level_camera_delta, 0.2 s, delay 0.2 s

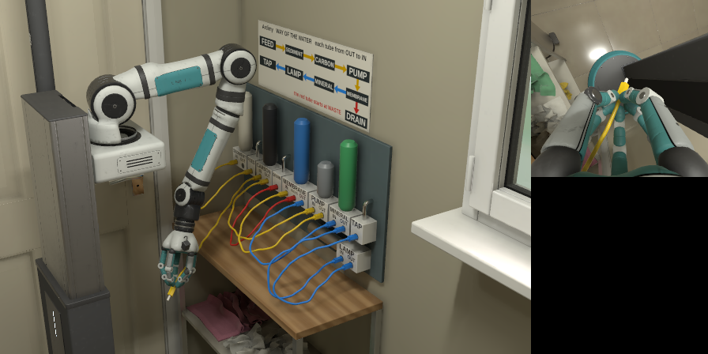R -269 1093 1870, -17 91 -39, -75 13 65, 13, tips 0 -15 147, 12 -4 145, 9 12 147, -8 12 146, -14 -5 146. Base. Camera 1956, 0 38 93, 100 1 0

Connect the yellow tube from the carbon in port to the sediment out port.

R496503489500500500501t500500500i503499503m500500500r500501500l500500500 B500500500
